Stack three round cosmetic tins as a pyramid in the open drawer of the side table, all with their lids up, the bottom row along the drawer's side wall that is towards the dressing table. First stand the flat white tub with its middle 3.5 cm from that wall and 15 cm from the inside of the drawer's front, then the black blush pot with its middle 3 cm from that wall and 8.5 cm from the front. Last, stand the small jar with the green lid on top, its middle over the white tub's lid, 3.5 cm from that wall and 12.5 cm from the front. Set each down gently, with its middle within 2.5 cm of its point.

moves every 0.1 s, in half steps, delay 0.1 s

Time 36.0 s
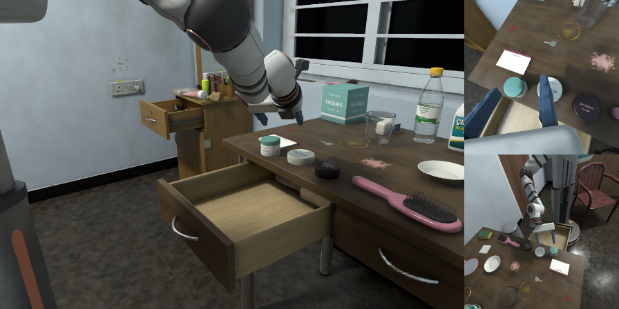C521 R542560457538569562589491455084e494496366

R522548452480550530500
R512540460483540527500
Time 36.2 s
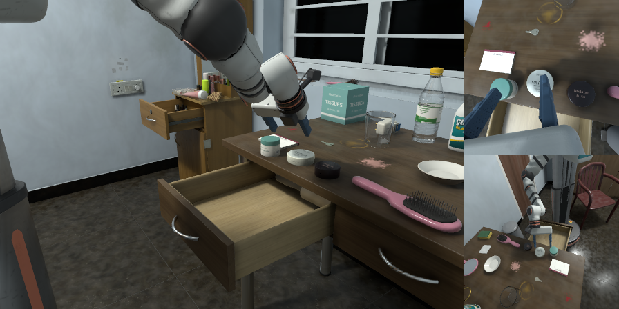C521 R545566452541577549579497439084e492499368

R503528470486530521500
R500512484491516512500
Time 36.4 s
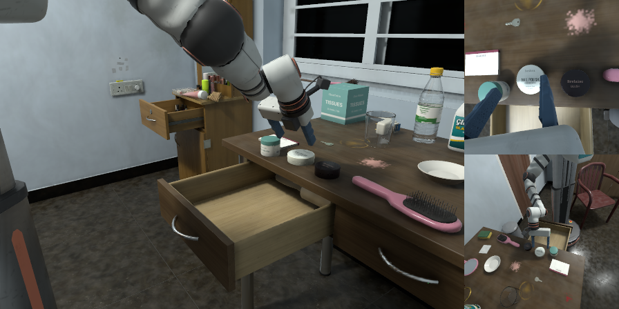C521 R546570448540583538570500428084e491502371

R500502494
R498498500
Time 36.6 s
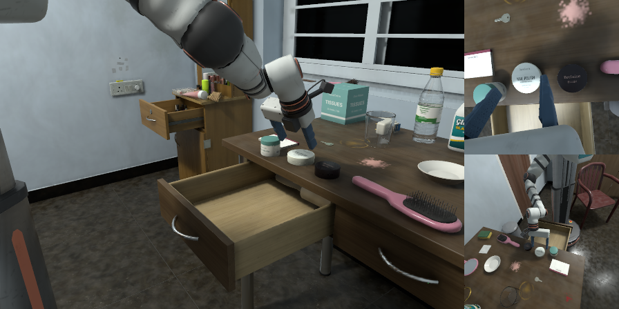C521 R547571446538586534567500426084e491503372

hold
hold
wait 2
